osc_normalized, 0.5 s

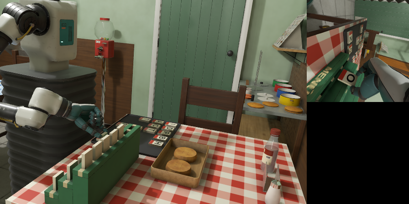R 410 -207 108, 86 8 -51, -14 99 -7, 20, tips 16 22 125, 15 68 125, 7 45 62, -10 43 56, -22 42 51. Base. Camera 916 -933 498, -38 88 -29, 90 42 7

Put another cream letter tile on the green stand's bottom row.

[0.005, -0.001, -0.026, -0.004, 0.017, 0.000, 0.90, 0.000, 0.000, 0.000, 0.000, 0.000, 0.000, 0.000, 0.000, 0.008, 0.000, 0.000, 0.000, 0.000, 0.000, 0.000, 0.000, 0.000, 0.000]
